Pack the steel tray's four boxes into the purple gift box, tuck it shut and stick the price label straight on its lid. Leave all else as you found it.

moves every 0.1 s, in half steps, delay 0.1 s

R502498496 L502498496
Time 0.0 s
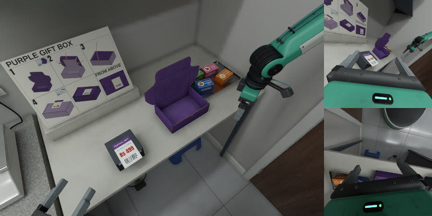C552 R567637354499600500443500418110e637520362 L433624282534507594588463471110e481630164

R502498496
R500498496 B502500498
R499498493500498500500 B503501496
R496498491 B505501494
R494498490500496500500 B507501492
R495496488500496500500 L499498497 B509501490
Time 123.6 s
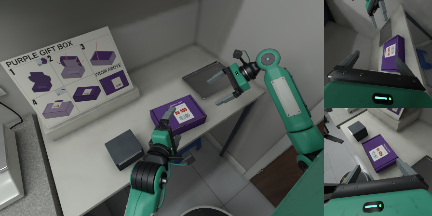C552 R541634372424565494492500600110e616642300 L503628332536527589516593466110e467641196

hold
R498498498
hold
hold
hold
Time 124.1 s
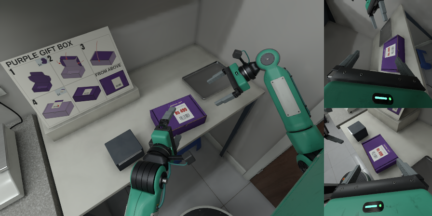C552 R541634372424565494492500600110e616642300 L503628332536527589516593466110e467641196

R501498496
done
